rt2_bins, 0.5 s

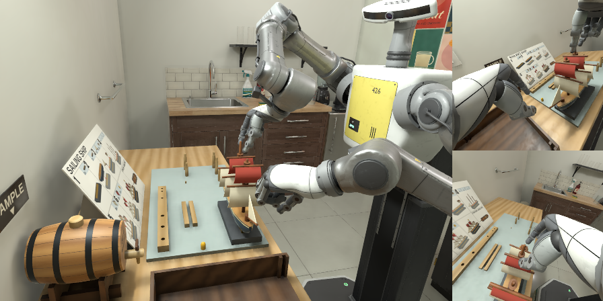R 543 65 272, 38 -5 -92, 1 -100 6, 24, tips 14 23 135, 16 78 136, 7 48 73, -12 46 66. L 530 310 219, 14 -45 -88, -88 35 -32, 18, tips 15 -27 135, 17 -75 136, 7 -47 80, -11 -43 71. Base. Camera 721 843 536, -15 -93 -34, -99 15 2

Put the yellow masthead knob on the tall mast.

0 120 127 133 128 128 128 195 128 128 128 128 128 128 128 128 130 128 127 131 135 121 122 133 128 120 209 128 129 128 128 127 128 128 128 128 128 128 128 128 128 128
